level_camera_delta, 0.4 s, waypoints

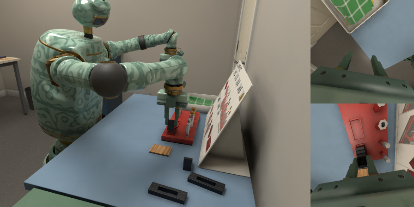R 70 360 749, 0 100 1, 96 1 -27, 25. L 88 286 1219, 0 100 -1, -91 0 -41, 55. Base. Camera 430, 1 36 93, 100 -2 0

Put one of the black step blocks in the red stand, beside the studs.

R501502499500500500475 L500500500 B500500500
